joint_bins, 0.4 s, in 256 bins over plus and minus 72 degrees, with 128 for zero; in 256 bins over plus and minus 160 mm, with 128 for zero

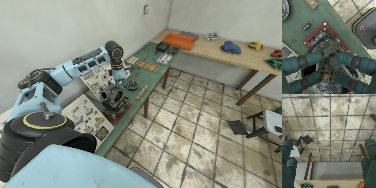R joints -13 91 31 128 90 -87 -51, 420 -339 1138, 34 0 -94, 0 100 0, 112, tips 19 -66 131, 19 66 131, -19 66 131, -19 -66 131. L joints 44 71 -39 105 79 -100 75, 443 380 1022, 0 0 -100, -67 -75 0, 18, tips 19 17 109, 19 -17 109, -19 -20 111, -19 17 109. Torso joints 768. Base. Head 31 49. Camera 120 43 1465, 56 34 -75, 52 -85 0

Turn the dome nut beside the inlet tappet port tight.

128 128 128 128 128 128 128 255 128 128 128 128 128 128 128 128 128 128 128 128 129 127 128 121 127 128 122 39 128 128 128 128 128 128 128 129 128 128 128 128 128 128 128 128 128 128
